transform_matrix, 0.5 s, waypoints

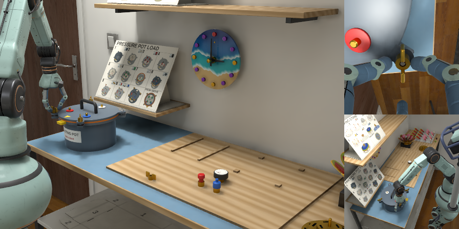R 372 346 164, 1 -1 -100, -81 59 -1, 61, tips 0 -23 147, 19 11 147, -60 36 148. Base. Camera -556 -1195 658, 70 65 -29, 68 -74 0
matrix: -0.591 -0.806 0.006 0.372 -0.806 0.591 -0.009 0.346 0.004 -0.011 -1.000 0.164; gripper: 0.061; thumb: 0.000 -0.023 0.147; index: 0.019 0.011 0.147; middle: -0.060 0.036 0.148
base: 0.000 0.000 0.000

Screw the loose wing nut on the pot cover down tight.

matrix: -0.898 -0.440 0.013 0.379 -0.440 0.898 0.003 0.346 -0.013 -0.003 -1.000 0.164
